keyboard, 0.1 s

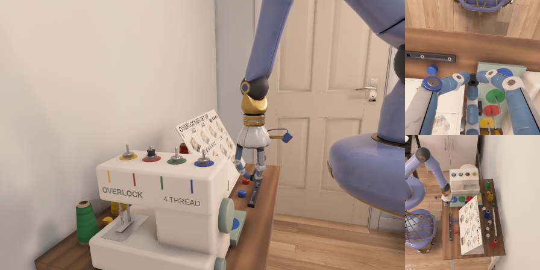R 136 282 674, -1 100 0, -70 0 -71, 12, tips 0 -13 146, 13 8 146, -12 7 146. Base. Camera 414, -1 23 97, 100 4 0

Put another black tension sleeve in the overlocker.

> a6 r20 s9 x12
